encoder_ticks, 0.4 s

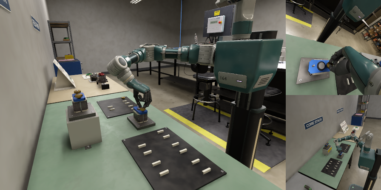R joints 95 51 -101 91 128 -96 -110, 453 -193 103, -1 1 -100, -86 51 1, 7, tips 15 36 124, 24 58 126, 6 57 125, -10 40 66, -21 39 59. Torso joints 686. Base. Camera 781 460 390, -43 -85 -31, -89 46 -3
3128,2630,902,3080,3506,954,792,7,15,36,124,24,58,126,6,57,125,-10,40,66,-21,39,59,686,0,0,2048

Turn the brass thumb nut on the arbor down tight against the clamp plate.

3125,2567,889,3063,3447,859,618,7,15,36,124,24,58,126,6,58,126,-10,40,66,-21,39,59,686,0,0,2048
